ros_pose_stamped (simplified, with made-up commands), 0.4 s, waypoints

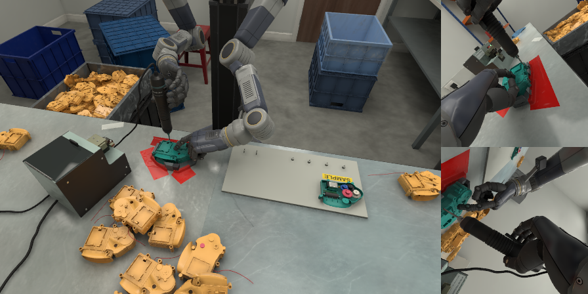R 513 -68 189, 98 -18 -8, 18 98 0, 38, tips 17 21 124, 22 74 126, 3 73 125, -12 72 121, -28 76 109. L 552 25 19, 7 -36 -93, -17 91 -37, 0, tips 32 -78 95, 29 -110 121, 5 -40 64, -10 -37 59, -22 -37 54. Base. Camera 1067 217 611, -69 -15 -71, -22 98 0
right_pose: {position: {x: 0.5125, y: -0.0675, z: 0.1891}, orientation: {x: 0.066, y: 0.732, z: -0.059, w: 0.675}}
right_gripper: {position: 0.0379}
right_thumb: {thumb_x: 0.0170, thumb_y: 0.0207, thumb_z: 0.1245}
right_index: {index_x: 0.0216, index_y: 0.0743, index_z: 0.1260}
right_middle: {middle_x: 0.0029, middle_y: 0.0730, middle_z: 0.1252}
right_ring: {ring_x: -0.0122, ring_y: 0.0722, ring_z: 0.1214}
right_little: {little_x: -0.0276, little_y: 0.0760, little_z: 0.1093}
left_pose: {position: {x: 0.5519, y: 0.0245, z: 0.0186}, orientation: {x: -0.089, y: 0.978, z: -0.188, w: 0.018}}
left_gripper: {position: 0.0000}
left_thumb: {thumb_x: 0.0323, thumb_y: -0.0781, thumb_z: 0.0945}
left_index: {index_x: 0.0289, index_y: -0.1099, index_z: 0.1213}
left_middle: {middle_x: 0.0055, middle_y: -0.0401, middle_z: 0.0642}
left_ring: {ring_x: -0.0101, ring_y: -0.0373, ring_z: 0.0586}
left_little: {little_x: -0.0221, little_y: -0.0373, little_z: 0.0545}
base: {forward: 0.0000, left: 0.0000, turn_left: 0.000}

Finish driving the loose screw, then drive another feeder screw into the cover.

right_pose: {position: {x: 0.5127, y: -0.0690, z: 0.1914}, orientation: {x: 0.066, y: 0.732, z: -0.059, w: 0.675}}
right_gripper: {position: 0.0217}
right_thumb: {thumb_x: 0.0160, thumb_y: 0.0299, thumb_z: 0.1228}
right_index: {index_x: 0.0219, index_y: 0.0689, index_z: 0.1248}
right_middle: {middle_x: 0.0030, middle_y: 0.0699, middle_z: 0.1244}
right_ring: {ring_x: -0.0119, ring_y: 0.0703, ring_z: 0.1213}
right_little: {little_x: -0.0276, little_y: 0.0757, little_z: 0.1093}
left_pose: {position: {x: 0.5507, y: 0.0251, z: 0.0121}, orientation: {x: -0.090, y: 0.982, z: -0.168, w: 0.015}}
left_thumb: {thumb_x: 0.0329, thumb_y: -0.0782, thumb_z: 0.0950}
left_index: {index_x: 0.0281, index_y: -0.0979, index_z: 0.1249}
left_middle: {middle_x: 0.0055, middle_y: -0.0401, middle_z: 0.0650}
left_ring: {ring_x: -0.0101, ring_y: -0.0374, ring_z: 0.0584}
left_little: {little_x: -0.0219, little_y: -0.0374, little_z: 0.0540}
base: {forward: 0.0001, left: -0.0001, turn_left: 0.000}
